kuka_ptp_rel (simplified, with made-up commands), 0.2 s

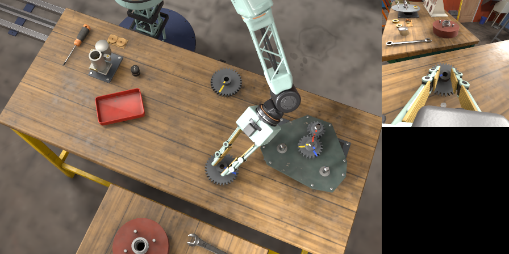R joints 32 67 77 112 -57 -45, 706 -725 62, -35 -70 -62, -89 45 0, 38. Torso joints 257. Camera 841 -1157 1604, -18 32 -93, 92 39 -5

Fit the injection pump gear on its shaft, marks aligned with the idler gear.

PTP_REL {A1 -0.69, A2 -3.28, A3 4.22, A4 -4.52, A5 3.49, A6 -0.13}
GRIP(26.6)
